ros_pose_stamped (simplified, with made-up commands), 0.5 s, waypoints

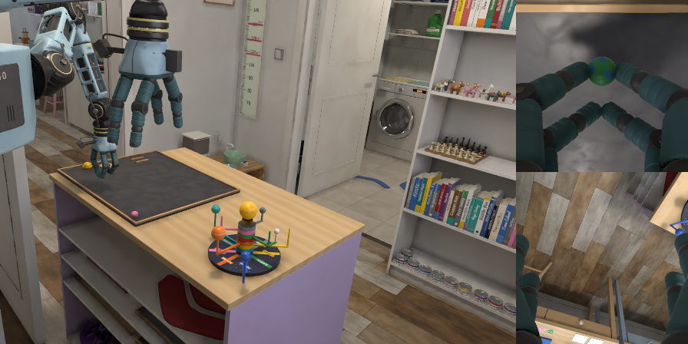R 559 -94 1220, 0 0 -100, 0 100 0, 112, tips 19 -66 131, 19 66 131, -19 66 131, -19 -66 131. L 44 480 850, 0 0 -100, -90 44 0, 17, tips 18 17 130, 19 -17 131, -19 -8 127, -19 7 127. Base. Camera 902 -664 1400, -25 90 -35, 95 29 9
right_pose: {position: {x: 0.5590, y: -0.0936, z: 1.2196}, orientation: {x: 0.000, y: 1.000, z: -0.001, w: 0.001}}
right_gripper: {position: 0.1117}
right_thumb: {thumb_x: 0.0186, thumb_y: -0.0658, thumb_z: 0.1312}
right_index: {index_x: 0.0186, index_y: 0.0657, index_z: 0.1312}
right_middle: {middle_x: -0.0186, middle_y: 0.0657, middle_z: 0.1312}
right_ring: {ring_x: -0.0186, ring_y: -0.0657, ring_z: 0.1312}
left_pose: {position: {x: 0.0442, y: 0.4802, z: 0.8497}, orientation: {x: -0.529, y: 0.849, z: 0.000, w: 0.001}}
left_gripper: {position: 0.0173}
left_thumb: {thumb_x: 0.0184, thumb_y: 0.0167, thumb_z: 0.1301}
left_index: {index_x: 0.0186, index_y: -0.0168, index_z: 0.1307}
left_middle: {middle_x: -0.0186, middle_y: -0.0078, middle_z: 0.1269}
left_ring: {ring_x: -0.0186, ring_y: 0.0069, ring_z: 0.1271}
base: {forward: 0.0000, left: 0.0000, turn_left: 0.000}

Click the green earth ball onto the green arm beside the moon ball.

right_pose: {position: {x: 0.5625, y: -0.0931, z: 1.2179}, orientation: {x: 0.000, y: 1.000, z: 0.000, w: 0.000}}
left_pose: {position: {x: 0.0469, y: 0.4804, z: 0.8492}, orientation: {x: -0.528, y: 0.849, z: 0.002, w: 0.001}}
left_gripper: {position: 0.0029}
left_thumb: {thumb_x: 0.0184, thumb_y: 0.0101, thumb_z: 0.1279}
left_index: {index_x: 0.0186, index_y: -0.0038, index_z: 0.1257}
left_middle: {middle_x: -0.0186, middle_y: -0.0071, middle_z: 0.1268}
left_ring: {ring_x: -0.0186, ring_y: 0.0062, ring_z: 0.1267}
base: {forward: 0.1183, left: -0.0578, turn_left: 0.002}
